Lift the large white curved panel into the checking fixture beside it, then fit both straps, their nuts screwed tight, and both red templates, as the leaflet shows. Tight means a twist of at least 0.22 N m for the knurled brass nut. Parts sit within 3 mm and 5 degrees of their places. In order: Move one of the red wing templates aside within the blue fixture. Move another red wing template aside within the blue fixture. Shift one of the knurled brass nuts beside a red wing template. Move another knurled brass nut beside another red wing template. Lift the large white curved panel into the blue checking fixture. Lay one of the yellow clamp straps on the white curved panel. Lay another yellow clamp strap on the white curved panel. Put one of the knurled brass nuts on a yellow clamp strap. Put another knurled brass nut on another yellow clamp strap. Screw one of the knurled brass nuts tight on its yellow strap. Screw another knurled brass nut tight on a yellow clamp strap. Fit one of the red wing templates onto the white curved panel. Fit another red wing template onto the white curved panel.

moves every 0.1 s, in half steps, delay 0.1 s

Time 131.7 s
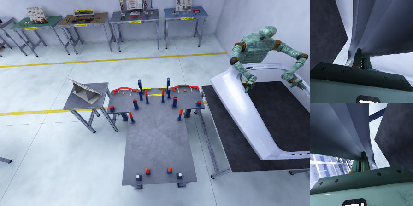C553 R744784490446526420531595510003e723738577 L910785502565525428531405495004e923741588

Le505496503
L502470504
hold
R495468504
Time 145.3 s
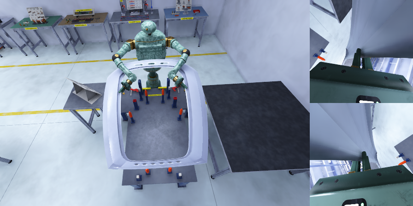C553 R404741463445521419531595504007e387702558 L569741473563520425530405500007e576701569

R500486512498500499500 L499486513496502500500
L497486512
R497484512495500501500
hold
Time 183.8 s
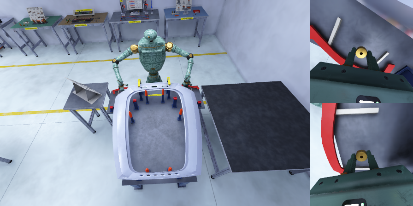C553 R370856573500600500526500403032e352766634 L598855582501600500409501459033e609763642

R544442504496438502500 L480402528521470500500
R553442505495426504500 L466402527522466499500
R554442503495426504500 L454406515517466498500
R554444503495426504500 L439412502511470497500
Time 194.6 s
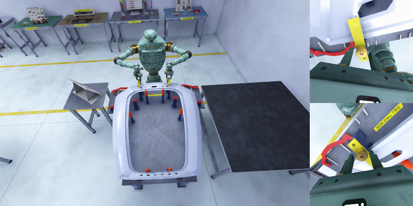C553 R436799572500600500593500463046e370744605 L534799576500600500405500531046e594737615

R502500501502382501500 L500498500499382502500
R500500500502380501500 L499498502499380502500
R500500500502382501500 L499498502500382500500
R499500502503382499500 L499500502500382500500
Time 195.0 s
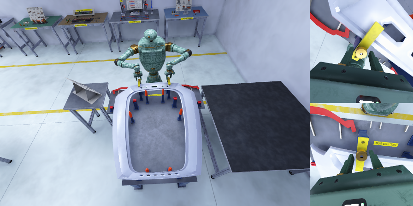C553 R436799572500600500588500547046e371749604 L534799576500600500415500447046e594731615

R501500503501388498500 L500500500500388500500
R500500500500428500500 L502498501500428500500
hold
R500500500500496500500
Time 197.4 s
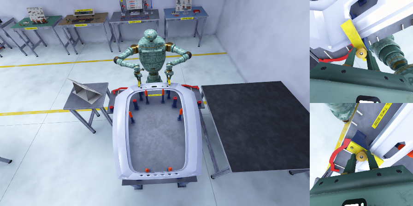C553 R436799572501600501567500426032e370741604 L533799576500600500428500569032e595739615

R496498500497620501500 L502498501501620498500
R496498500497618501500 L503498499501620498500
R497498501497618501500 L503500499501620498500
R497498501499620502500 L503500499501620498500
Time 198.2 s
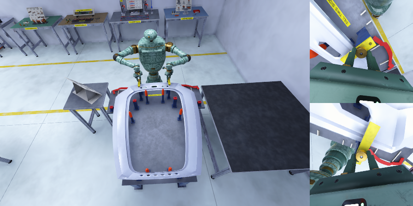C553 R436799572501600500415501447032e372730604 L533799576500600500580500560032e594750616

R498498503499620502500 L503500499498620499500
R498498503500620500500e511464502 L503500499498620499500
R498498503500618500500 L501500498498618499500
R498498503499618502500 L501500498500620500500
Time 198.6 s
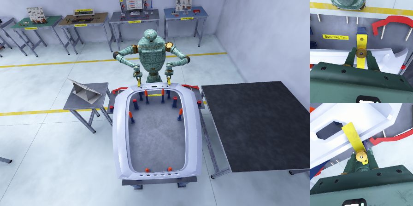C553 R436799572501600500405501531032e373724604 L534799576500600500597501477032e593756616

R501498503500618500500 L501500498500620500500
R501498503498620499500 L501500498500620500500e487534502
R501496503498594499500 L501500498500592500500
R501496503500546500500 L501500498498546499500
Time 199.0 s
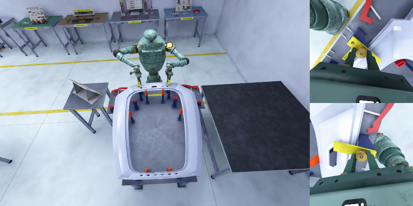C553 R436799572500600500460500592032e376717605 L534799576500600501547501411032e591763616

hold
hold
R502496501500500500514 L501500498500500500514
hold
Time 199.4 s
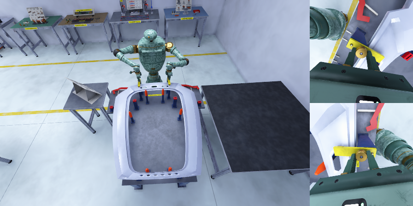C553 R436799572500600500471500596032e377716605 L534799576500600500536500407036e591764616

L499500502
hold
hold
hold
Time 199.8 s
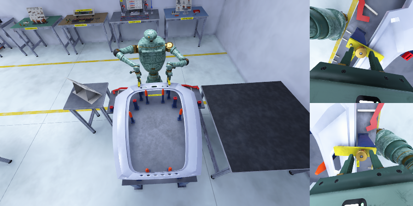C553 R436799572500600500471500596046e377715605 L534799576500600501536501407046e590764616

R499500502500492500500 L499498502498492499500
R499500502500452500500 L499498502498452499500
R499500502500408500500 L500498500500408500500
R499500502500386500500 L500498500499384502500e509476501
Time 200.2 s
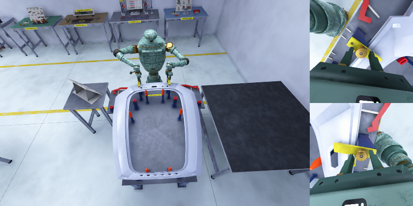C553 R436799572500600500450500586046e376716605 L534799576500600500556500417046e591763616

R499500502502382501500 L500498500499380502500
R499500502501380503500 L501500503500380500500
R500500500499380502500 L502498501500380500500
R500500500500380500500 L500498500498382499500
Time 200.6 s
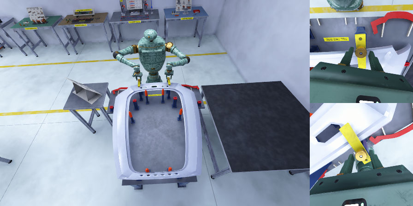C553 R436799572500600500402500518046e374723604 L534799576500600500599500489046e593757616

R499500502502380501500 L500498500498380499500
R499500502502382501500 L499498502499382502500
R500500500502382501500 L499498502499382502500
R500500500502380501500 L499500502500380500500
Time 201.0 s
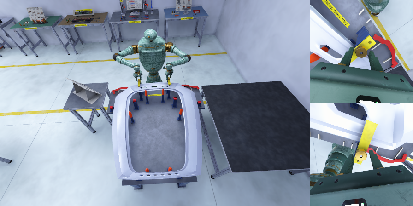C553 R436799572500600500423500437046e372729604 L534799576500600500572500569046e594750616

R499500502502380501500 L500500500500380500500
R499500502500380500500 L500498500500380500500
R499500502500380500500 L501498503500382500500e503480502
R500500500500382500500 L501498503499382502500
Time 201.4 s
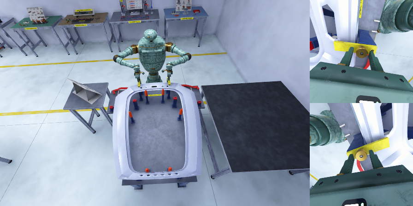C553 R436799572501600500499500400046e371735604 L534799576500600500493500600046e595744615

R502498501502382501500 L499498502499382502500
R501498503502382501500 L500498500500382500500
R499500502500380500500 L500498500500380500500
R500502500500380500500 L499498502500380500500
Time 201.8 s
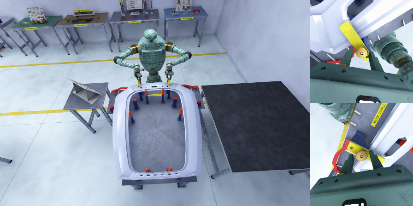C553 R436799572500600501576500435046e370740604 L534799576500600500420500560046e595740615

R500500500500382500500 L499498502500382500500
R502498501502382501500 L500500500500382500500
R499500502502380501500 L500500500499380502500
R499500502500380500500 L499498502499380502500
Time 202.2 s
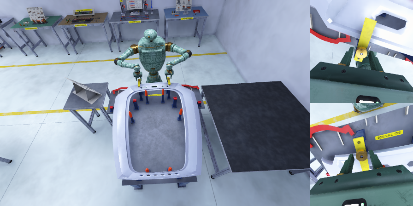C553 R436799572500600500599500516046e370746604 L534799576500600500403500477046e594734615

R499500502500382500500 L499498502500380500500
R500498500500380500500 L499498502500380500500
R500500500502388501500 L500498500500390500500
R500500500502428501500 L502498501500430500500
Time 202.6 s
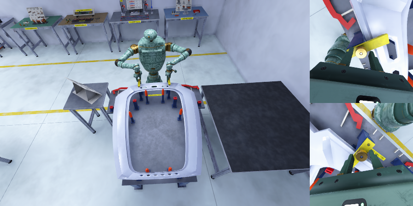C553 R436799572500600500552500585046e371752605 L534799576500600500454500411046e593728615

L502498501500472500500
L499500502
hold
R501500503500500500460 L499500502498502499460
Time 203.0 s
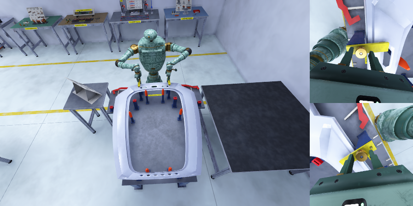C553 R436799572500600500533500594046e371754605 L534799576500600501475501403046e592726615

R501498503500500500460 L500498500498502499460
R499498502500500500460 L500498500500500500467
R500498500500500500490
R500498500498508499490 L500498500499508502500
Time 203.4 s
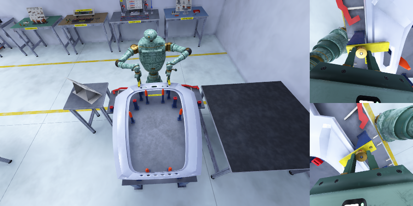C553 R436799572500600500533500595032e371754605 L534799576500600500475500403032e592726615

R500498500498548499490 L500498500500548500500
R500498500498592499500 L500498500500592500500
R500498500497616501500 L500498500500616500500
R500498500497618501500 L500498500500620500500
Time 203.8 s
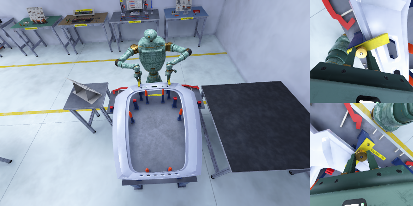C553 R436799572500600500570499572032e371751605 L534799576500600500436500424032e593729615

R498498499497620501500 L500498500500620500500
R498498499497620501500 L500498500500620500500
R498498499497620501500 L502498501501618498500
R498498499497620501500 L502498501501620498500
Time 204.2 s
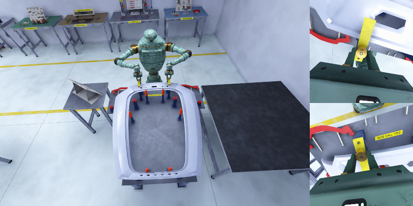C553 R436799572501600501600499492032e370746604 L534799576500600500400500500032e594734615

R498498499497618501500 L502498501501620498500
R497498501497620501500 L502498501501620498500
R496498500497620501500 L502498501501618498500
R496498500497620501500 L502498501501620498500e500532500
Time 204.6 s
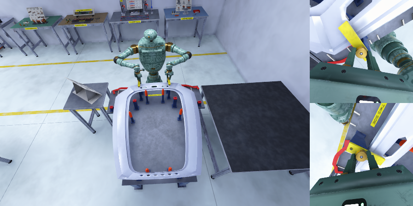C553 R436799572501600500558500419032e370740604 L533799576499600500436500577032e595739615

R497498501499618502500 L503498499501618498500
R497498501499618502500 L503498499501620498500
R497498501499620502500 L503498499499620497500
R497498501497620501500 L503498499498620499500
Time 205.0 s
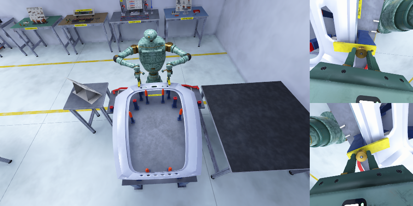C553 R436799572501600500476501403032e371735604 L533800576500600500517500599032e595746616

R496498502497620501500 L503498499500620500500
R496498502499620502500 L503500499500620500500
R496498502499618502500 L503500499498620499500
R498498503499618502500 L503500499498620499500
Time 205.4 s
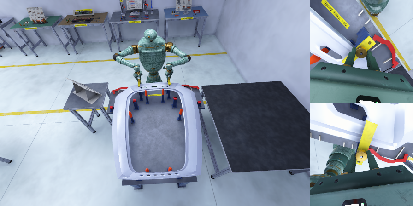C553 R436800572501600500410501456032e372730604 L533800576499600501586500550032e594751616

R498498503500620500500 L503500499498620499500
R498498503500620500500 L503500499498618499500e491532499
R499496502500620500500e513464501 L501500498498620499500
R499496502500620500500 L501500498500620500500
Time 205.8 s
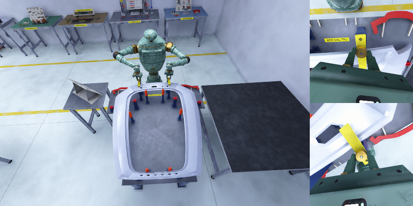C553 R436800572500600500409500540032e373724604 L534800576500600501594500467032e593757616

R501496503500620500500 L501500498500620500500
R501496503498612499500 L501500498500612500500
R501496503498570499500 L501500498500572500500e492524502
R501496503500526500500
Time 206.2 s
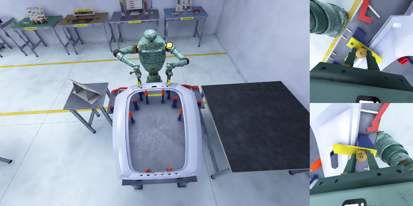C553 R436800572500600500466500594032e376717604 L534800576500600501541501409032e591763616

R501496503500504500500
hold
R502496501500498500514 L501498498500500500514
hold
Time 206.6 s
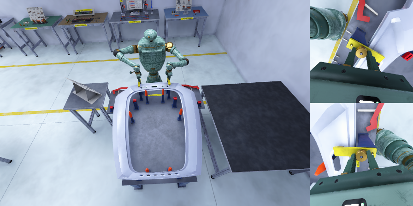C553 R436800572500600500471500596032e377716605 L534800576500600501536501407032e591764616

L500500500
hold
R499500502500492500500 L499500502500492500500
R499500502500452500500 L499498502498452499500
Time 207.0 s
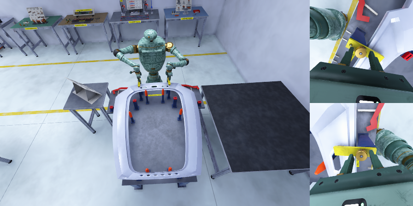C553 R436799572500600500470500595046e377716605 L534800576500600501536501407046e590764616

R499500502500408500500 L501498503498406499500
R499500502499384502500 L501498503499384502500
R499500502501382503500 L499498502499382502500e509474501
R500500500502380501500 L500498500500380500500
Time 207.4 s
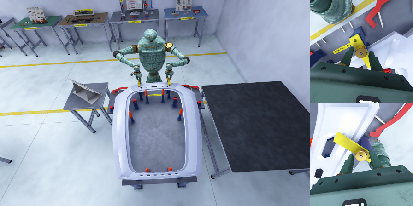C553 R436799572500600499418500557046e375720605 L534800576500600500586500448046e592760616

R500500500502382501500 L500500500500380500500
R499500502500382500500 L500500500500380500500
R499498502502382501500 L499498502500382500500
R500498500502380501500 L501498503498382499500
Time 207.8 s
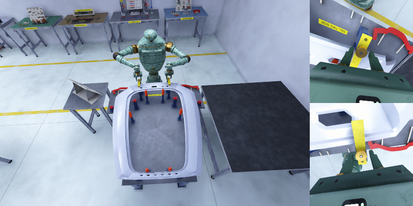C553 R436799572500600500403500475046e373727604 L534800576500600501595500533046e594753616

R500500500502380501500 L502498501498382499500
R499500502500380500500 L500498500499380502500
R499500502500382500500 L499498502499380502500
R499500502502382501500 L499498502500380500500e501482498
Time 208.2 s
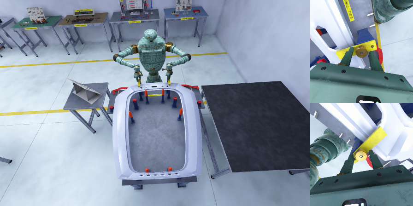C553 R436799572501600500457500410046e371733604 L534800576500600500536500593046e595747616

R500500500502380501500 L499498502500382500500
R500500500500380500500 L500500500500382500500
R500498500500382500500 L500500500500382500500
R501500503500380500500 L499498502500380500500
